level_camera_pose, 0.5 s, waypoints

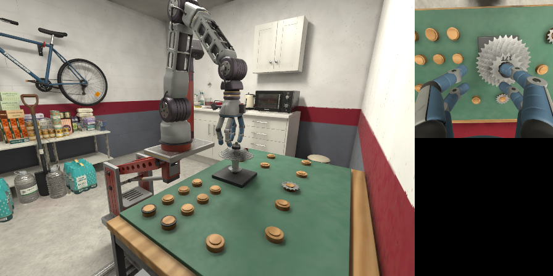R 89 176 677, 1 100 -1, 61 0 80, 55, tips 19 -35 147, 18 36 147, -18 36 147, -18 -36 147. Camera 359, 0 24 97, 100 -1 0
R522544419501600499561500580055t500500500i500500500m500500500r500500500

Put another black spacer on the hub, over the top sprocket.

R504548394501600499561500580037t500513498i500483497m500483497r500517497
